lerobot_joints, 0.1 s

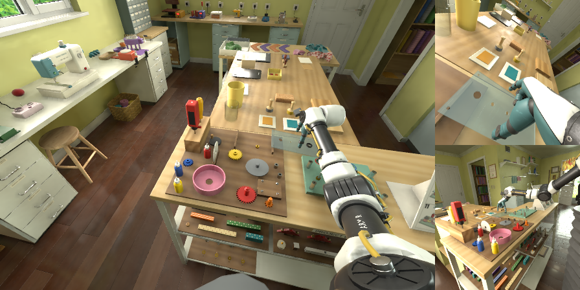R joints 35 45 58 34 -62 16, 529 -634 55, 7 11 -99, 81 -58 0, 67, tips 15 -9 124, 15 102 124, 7 43 74, -10 41 68, -21 39 60. Torso joints 390. Base. Head -23 42. Camera 76 -39 617, 67 -28 -69, -39 -92 0
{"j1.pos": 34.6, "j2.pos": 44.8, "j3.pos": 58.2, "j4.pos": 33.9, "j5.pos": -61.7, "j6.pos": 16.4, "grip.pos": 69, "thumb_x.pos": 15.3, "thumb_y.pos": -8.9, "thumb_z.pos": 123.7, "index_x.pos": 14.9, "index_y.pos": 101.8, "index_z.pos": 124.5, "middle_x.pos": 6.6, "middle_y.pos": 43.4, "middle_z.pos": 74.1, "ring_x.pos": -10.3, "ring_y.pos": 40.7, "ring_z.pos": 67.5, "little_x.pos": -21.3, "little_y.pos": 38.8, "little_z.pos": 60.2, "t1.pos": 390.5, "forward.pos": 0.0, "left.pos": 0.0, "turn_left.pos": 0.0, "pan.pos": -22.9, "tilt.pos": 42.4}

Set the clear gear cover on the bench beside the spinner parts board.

{"j1.pos": 31.7, "j2.pos": 41.9, "j3.pos": 67.1, "j4.pos": 27.7, "j5.pos": -65.5, "j6.pos": 22.8, "grip.pos": 45, "thumb_x.pos": 15.3, "thumb_y.pos": 6.4, "thumb_z.pos": 120.1, "index_x.pos": 14.9, "index_y.pos": 84.8, "index_z.pos": 117.5, "middle_x.pos": 6.6, "middle_y.pos": 43.3, "middle_z.pos": 74.0, "ring_x.pos": -10.3, "ring_y.pos": 40.7, "ring_z.pos": 65.6, "little_x.pos": -21.6, "little_y.pos": 38.8, "little_z.pos": 60.5, "t1.pos": 390.5, "forward.pos": 0.2, "left.pos": -0.1, "turn_left.pos": 0.0, "pan.pos": -22.8, "tilt.pos": 42.4}
